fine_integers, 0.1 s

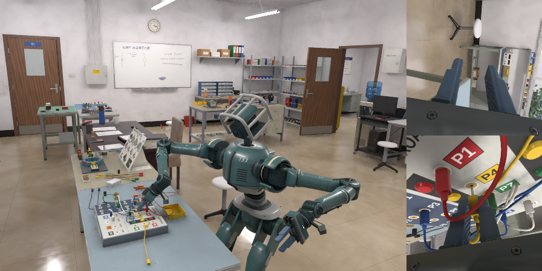R 511 -312 81, 45 -44 -77, 70 72 0, 12. L 398 502 233, 93 1 -36, 35 -25 90, 30. Base. Camera 1229 1044 846, -63 -74 -23, -77 64 2
51108,-31227,8141,9381,23031,-3320,1175,39775,50222,23328,16904,13092,11719,2975,0,0,0

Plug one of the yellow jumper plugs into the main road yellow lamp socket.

51107,-31228,7641,9374,23036,-3313,0,39770,50222,23331,16901,13090,11720,2975,-6,-24,-3
